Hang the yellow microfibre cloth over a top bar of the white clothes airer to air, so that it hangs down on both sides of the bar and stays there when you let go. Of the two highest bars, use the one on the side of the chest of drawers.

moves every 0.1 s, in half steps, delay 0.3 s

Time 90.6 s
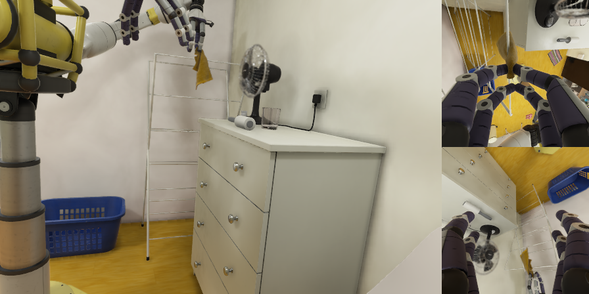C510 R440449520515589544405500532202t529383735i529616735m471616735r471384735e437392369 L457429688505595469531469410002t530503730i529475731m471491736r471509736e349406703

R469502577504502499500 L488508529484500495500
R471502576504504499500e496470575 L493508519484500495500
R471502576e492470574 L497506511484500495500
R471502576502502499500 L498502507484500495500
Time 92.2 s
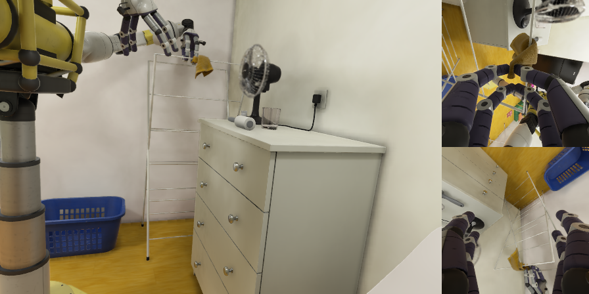C510 R418451580520589542410501543202t529383735i529616735m471616735r471384735e432373432 L450439707519568429523427436002t530503731i529476730m471491736r471509736e339427713

R500500500 L502538493493500498500
L502538493493500498500
L505534488
L504530486496500499500
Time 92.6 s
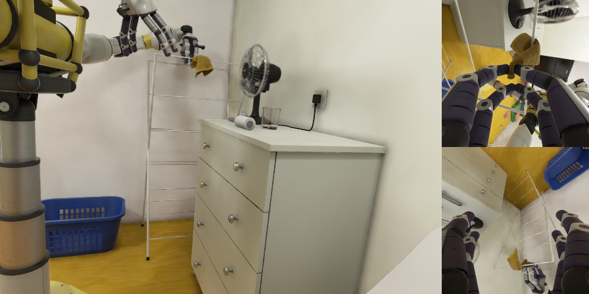C510 R417451583521589542410501543202t529383735i529616735m471616735r471384735e431373434 L450444707521561424520421442002t530503731i529476730m471491736r471509736e336432715

L505526484
L507526483
L505522484
L504516486
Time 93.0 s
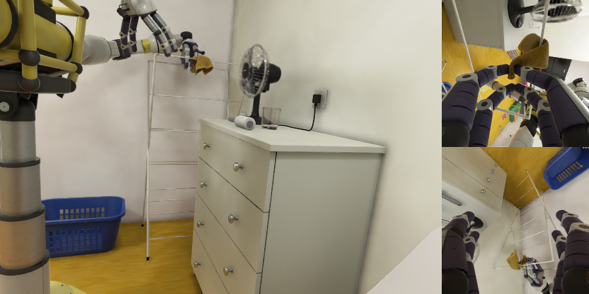C510 R417451583521588542410500543202t529383735i529616735m471616735r471384735e432373434 L451450705522559422519419445002t530503731i529476730m471491736r471509736e334436716

L501508491
hold
L500500500
hold
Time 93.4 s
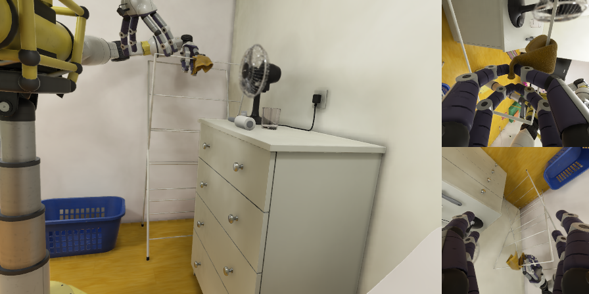C510 R417451583521588542410500543202t529383735i529616735m471616735r471384735e432373434 L452456701522558421519418445002t530503731i529476730m471491736r471509736e332438717

hold
hold
hold
hold
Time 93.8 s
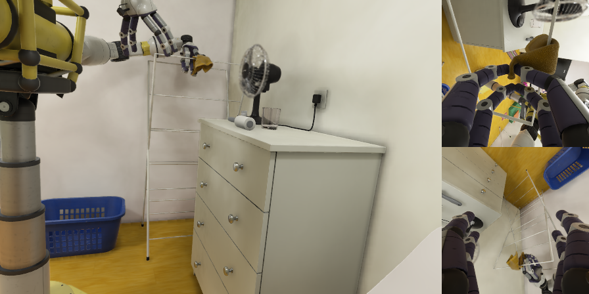C510 R417451583521588542410500543202t529383735i529616735m471616735r471384735e432373434 L452456700522558421519418445002t530503731i529476730m471491736r471509736e332439717

hold
hold
Li500488503
hold
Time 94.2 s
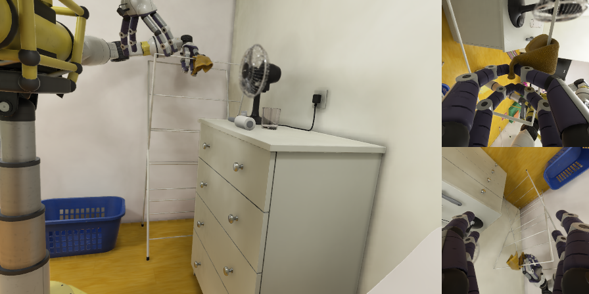C510 R417451583521588542410500543202t529383735i529616735m471616735r471384735e432373434 L452456700522558421519418445002t530503731i529476730m471491736r471509736e332439717

Li500487503
Li500487502
Li500487502
Li500488502
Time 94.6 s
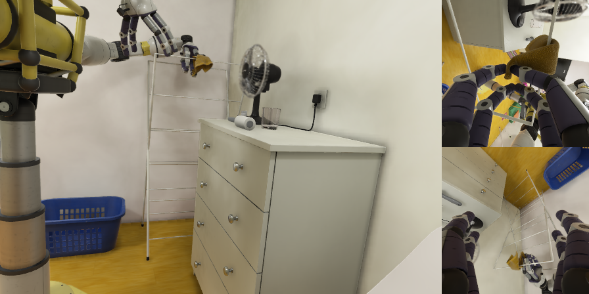C510 R417451583521588542410500543202t529383735i529616735m471616735r471384735e432373434 L452456700522558421519418445004t530495727i529466733m471491736r471509736e332439717

Li500489500
Li500490500
Li500491499
Li500491499
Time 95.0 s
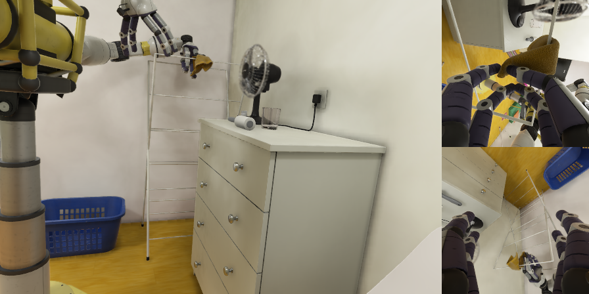C510 R417451583521588542410500543202t529383735i529616735m471616735r471384735e432373434 L452456700522558421519418445014t530490724i529451735m471491736r471509736e332439717

hold
Li500496500
hold
hold
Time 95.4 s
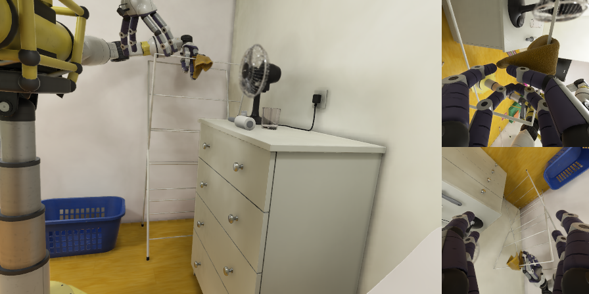C510 R417451583521588542410500543202t529383735i529616735m471616735r471384735e432373434 L452456700522558421519418445026t530490724i529439735m471491736r471509736e332439717

hold
hold
hold
hold
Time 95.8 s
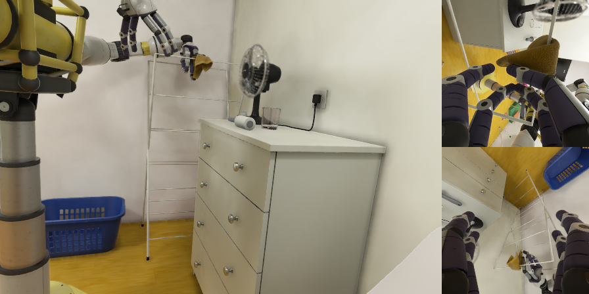C510 R417451583521588542410500543202t529383735i529616735m471616735r471384735e432373434 L452456700522558421519418445029t530490724i529435735m471491736r471509736e332439717

hold
hold
hold
hold
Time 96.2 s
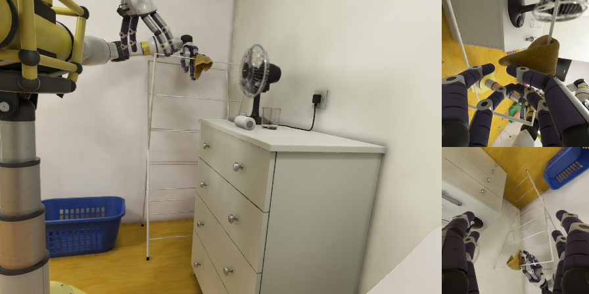C510 R417451583521588542410500543202t529383735i529616735m471616735r471384735e432373434 L452456700522558421519418445029t530490724i529435735m471491736r471509736e332439717

hold
hold
hold
hold
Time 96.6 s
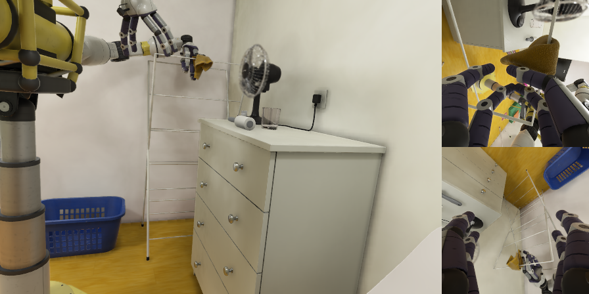C510 R417451583521588542410500543202t529383735i529616735m471616735r471384735e432373434 L452456700522558421519418445029t530490724i529435735m471491736r471509736e332439717

hold
hold
L497496509
L494494521504500501500
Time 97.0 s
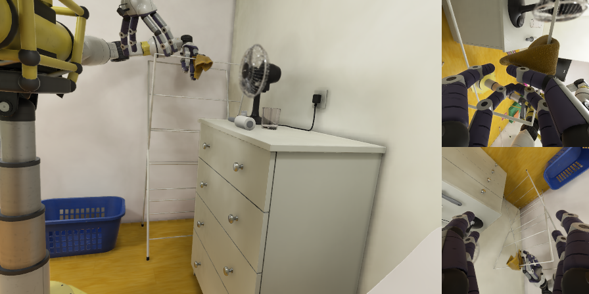C510 R417451583521588542410500543202t529383735i529616735m471616735r471384735e432373434 L452456700522558421519418445029t530490724i529435735m471491736r471509736e332439717

L491492526507498502500
L489490524509498503500
L489488526511498501500
L490484528511498501500
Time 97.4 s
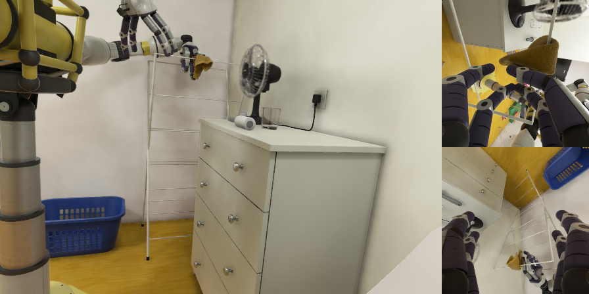C510 R417451583521588542410500543202t529383735i529616735m471616735r471384735e432373434 L452456703522558422519419445029t530490724i529435735m471491736r471509736e332438717

L488480529513498502500
L490474528518496503500
L491472524520496502500
L492476515519496500500
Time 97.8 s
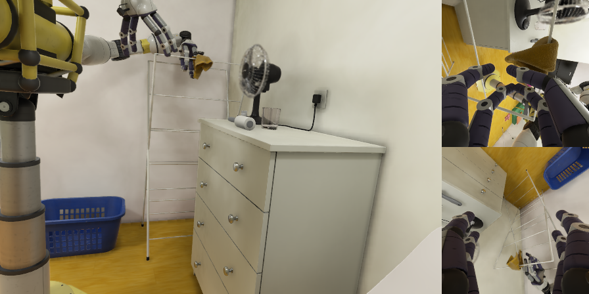C510 R417451583521588542410500543202t529383735i529616735m471616735r471384735e432373434 L450453708523564426521423440029t530490724i529435735m471491736r471509736e332436716

L495484510515496500500
L496488508511496501500
Le497490499
hold
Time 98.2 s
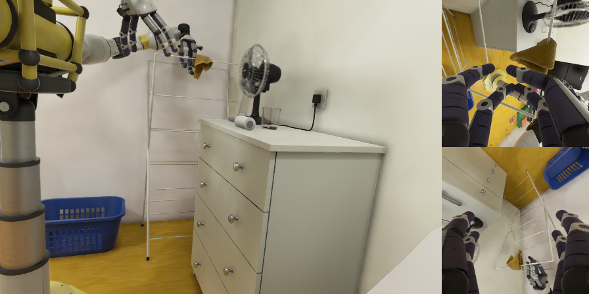C510 R417451583520588542410500543202t529383735i529616735m471616735r471384735e432373434 L448448714524572435524431432029t530490724i529435735m471491736r471509736e332433716

hold
L501500502
Lt500527510i500530501m500506494r500494494
L499492503504498499500t500539510i500529500m500478498r500522498
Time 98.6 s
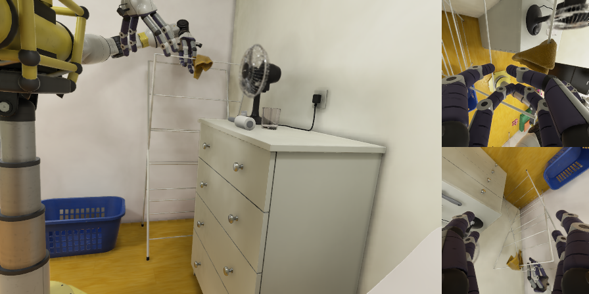C510 R417451583520588542410500543202t529383735i529616735m471616735r471384735e432373434 L447447715525575439525434429029t530490724i529435735m471491736r471509736e331432716

L497484503508498500500t500542508i500511500m500468499r500532499
L495472506515496500500t499535503i500484499m500459502r500541502
L496462508521496500500t500534501i500478500m500462501r500538501
L493442513525494499500
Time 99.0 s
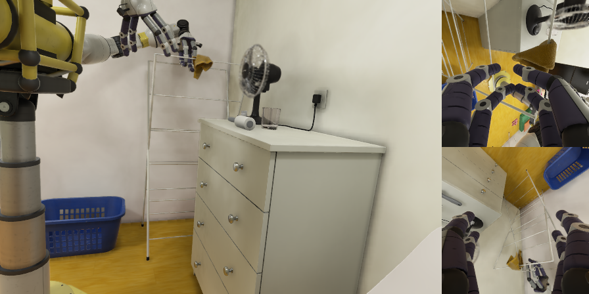C510 R417451583521588542410500543202t529383735i529616735m471616735r471384735e432373434 L447447715525576440525435429033t530515732i529457736m471487733r471513733e331432715

L492422515527494500500m500488499r500512499
L490410516527494500500i500497499e512444484
L493410511525494499500e509440482
L494424508520496498500
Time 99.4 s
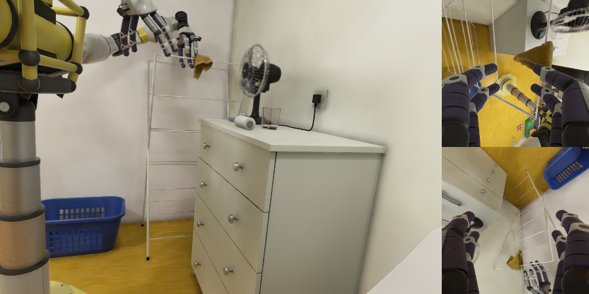C510 R417451583520588542410500543202t529383735i529616735m471616735r471384735e432373434 L446439718528583451527444422094t530559735i529440735m471440735r471560735e331428715

L498442507516496497500
L500462506512498498500
L499474503508498500500
L498488501
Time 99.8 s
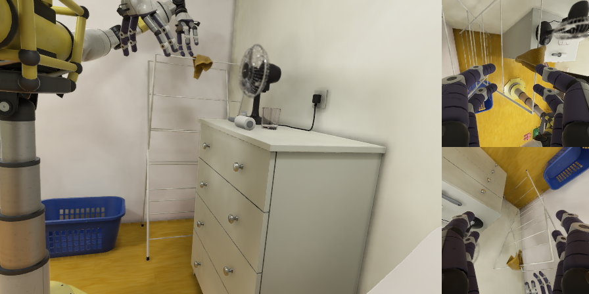C510 R417451583520588542410500543202t529383735i529616735m471616735r471384735e432373434 L445421721531589467530458415100t530562735i529437734m471437734r471563734e333417711

L500496500
hold
hold
hold
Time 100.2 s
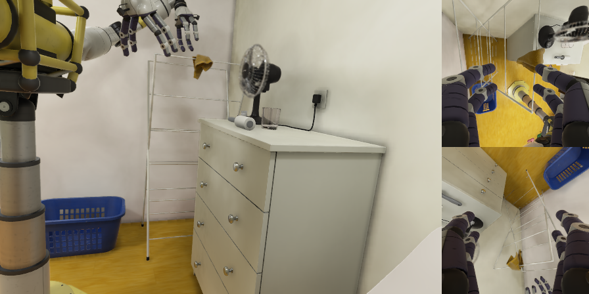C510 R417451583521588542410500543202t529383735i529616735m471616735r471384735e432373434 L444415722532591473531463413100t530562735i529437734m471437734r471563734e333414710

hold
hold
L500500500
hold
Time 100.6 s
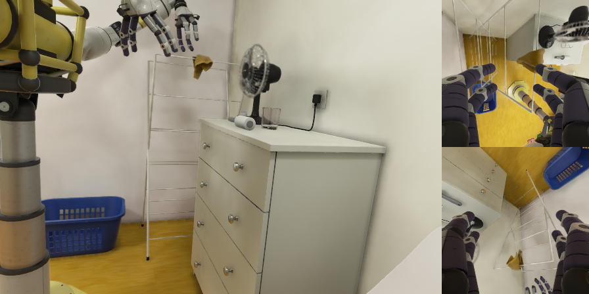C510 R417451583521588542410500543202t529383735i529616735m471616735r471384735e432373434 L445415722532591473531463413100t530562735i529437734m471437734r471563734e334414710

hold
hold
hold
hold
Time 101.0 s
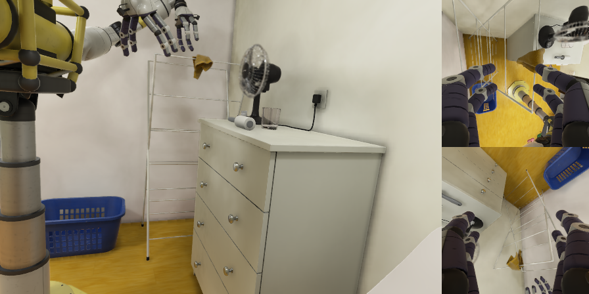C510 R417451583521588542410500543202t529383735i529616735m471616735r471384735e432373434 L445415722532591473531463413100t530562735i529437734m471437734r471563734e334414710

hold
hold
hold
hold
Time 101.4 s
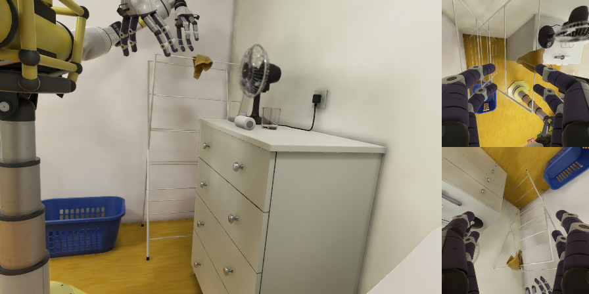C510 R417451583521588542410500543202t529383735i529616735m471616735r471384735e432373434 L445415722532591473531463413100t530562735i529437734m471437734r471563734e334413710

done
